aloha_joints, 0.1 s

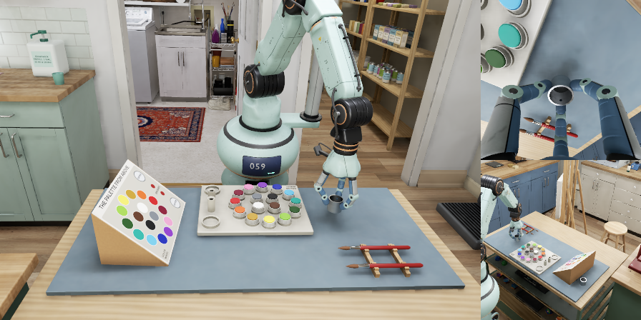R joints -19 27 108 -4 37 -67, 437 154 69, 1 0 -100, 1 100 0, 34, tips 0 -25 146, 21 12 146, -22 12 146. Torso joints 285. Base. Camera 1213 -171 591, -89 7 -45, 6 100 3
[-0.329, 0.475, 1.888, -0.069, 0.652, -1.176, 0.24, 0.000, -0.025, 0.146, 0.021, 0.012, 0.146, -0.022, 0.012, 0.146, 0.285, 0.000, 0.000, 0.000]

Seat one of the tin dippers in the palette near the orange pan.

[-0.232, 0.429, 1.911, -0.049, 0.673, -1.289, 0.13, 0.000, -0.016, 0.142, 0.009, 0.005, 0.141, -0.009, 0.005, 0.140, 0.285, 0.000, 0.000, 0.000]
